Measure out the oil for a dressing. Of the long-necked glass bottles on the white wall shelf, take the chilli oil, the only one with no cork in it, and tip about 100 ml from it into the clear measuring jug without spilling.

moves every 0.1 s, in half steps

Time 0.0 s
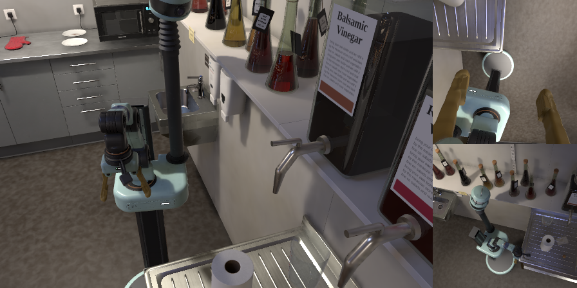C535 R439663425500600500401500484100e433630469

hold
R500496500
R500488500e500488500
R500476500e499472503
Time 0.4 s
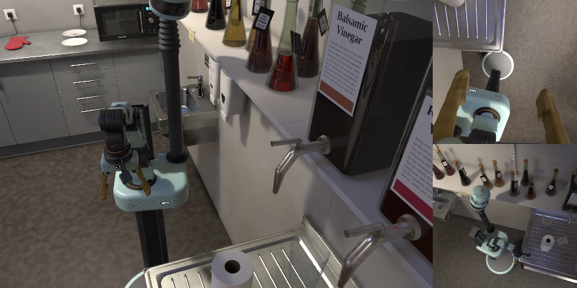C535 R439662425500600500401500484100e433629469

R500464500e499460503
R500454500e499460496
R500444500e501464487
R499448498e500462490
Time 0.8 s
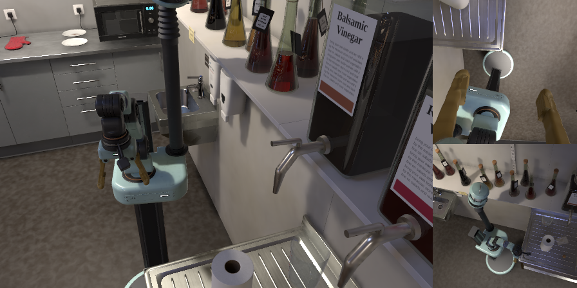C535 R439651425500600500401500484100e433621468

R499456498e500458500
R500460500e499456503
R500458500e500458500
R500458500e500458500
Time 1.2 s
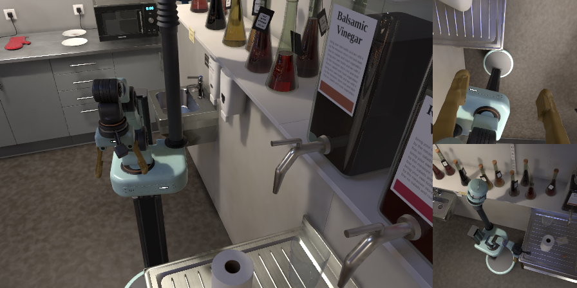C535 R439642425500600500401500484100e434612468

R500458500e500458500
R500458500e500458500
R500458500e500458500
R500460500e499456503
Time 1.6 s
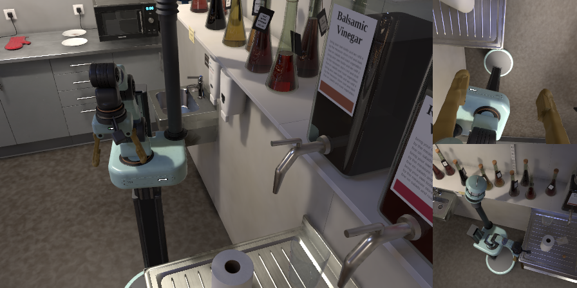C535 R439634425500600500401500484100e434603468

R500460500e499456503
R499458498e500458500
R499456498e499458498
R498460501e499456503
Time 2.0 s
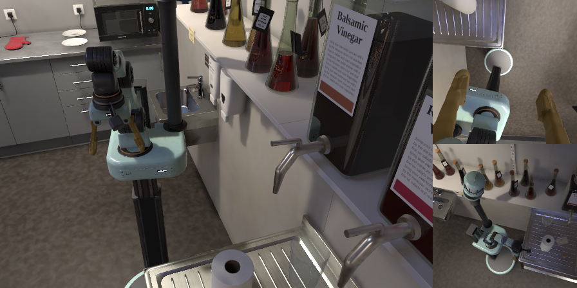C535 R439624425500600500401500484100e434594468

R498470501e498454511
R500482500e500466510
hold
hold
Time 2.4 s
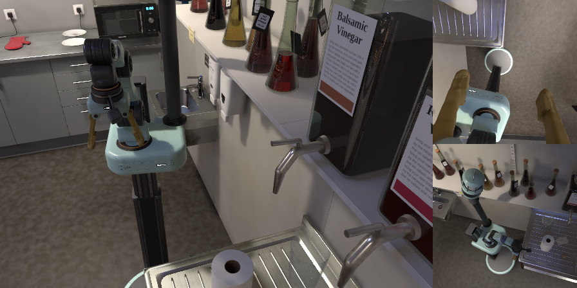C535 R439621425500600500401500484100e433587469

hold
hold
hold
R504496502499498498500
R512492504497494495500
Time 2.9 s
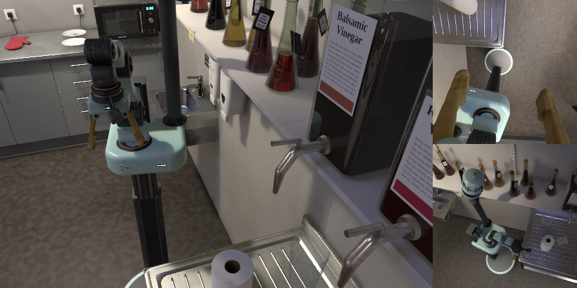C535 R440621425501600499401500483100e433587469

R527488508493488490500
R540484512491482487500
R553478514488478482500
R560474517485474479500
